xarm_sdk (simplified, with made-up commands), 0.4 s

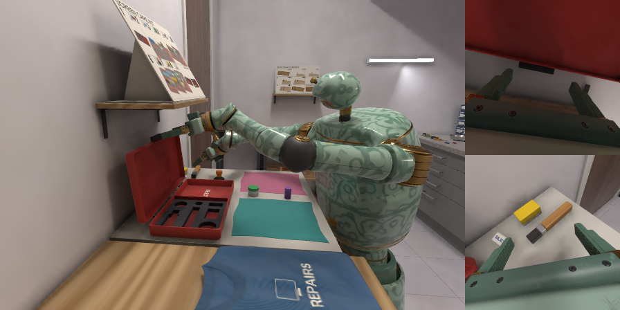R 588 -448 83, 49 -62 -61, -77 -63 1, 110. L 746 -125 282, 90 -34 -28, 35 94 1, 102. Base. Camera 770 781 427, -25 -94 -24, -97 26 1
right.set_servo_cartesian([588.0, -447.9, 83.4, 178.9, -52.1, -49.9])
right.set_gripper_position(850)
left.set_servo_cartesian([746.1, -125.5, 282.5, 178.5, 73.8, 158.0])
left.set_gripper_position(788)
base.move(0.0, 0.0, 0.0)

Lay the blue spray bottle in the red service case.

right.set_servo_cartesian([587.6, -447.7, 83.2, 179.1, -52.0, -50.1])
left.set_servo_cartesian([768.5, -140.9, 280.2, 179.4, 75.8, 158.9])
base.move(-0.2, 0.0, 0.0)
